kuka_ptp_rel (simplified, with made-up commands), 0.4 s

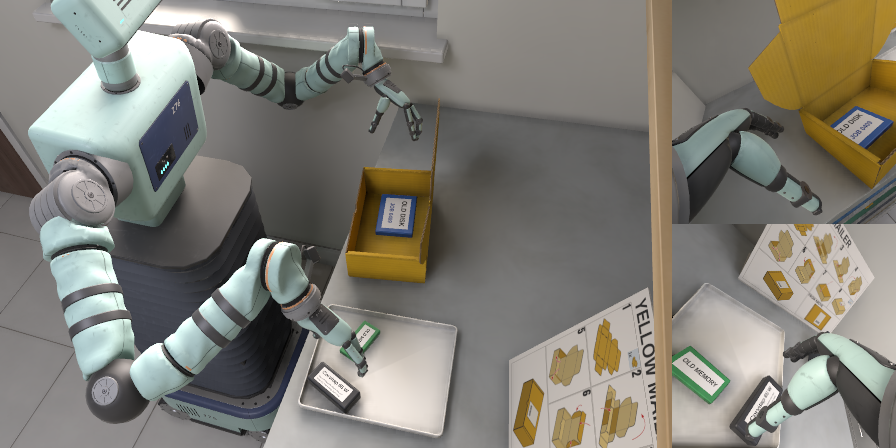R joints 45 57 -31 119 76 -120 111, 508 -267 99, 0 0 -100, 93 -37 0, 81, tips 13 -11 103, 17 86 105, 3 91 104. L joints 22 35 12 120 91 -111 64, 469 270 114, -2 -42 -91, -100 5 0, 81, tips 13 10 103, 18 -89 104, 4 -90 105. Torso joints 239. Base. Camera 715 -677 952, -26 60 -76, 95 30 -9

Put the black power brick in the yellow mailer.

R: PTP_REL {A1 -2.07, A2 2.11, A3 1.58, A4 -0.60, A5 -0.53, A6 1.77, A7 -0.08}
